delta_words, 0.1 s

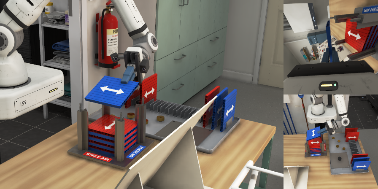R -38 436 1264, -27 32 -91, 13 95 29, 8. Base. Camera 643, 1 35 94, 100 -3 0

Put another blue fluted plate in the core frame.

R down 21 near 1 tipright 1 close 3
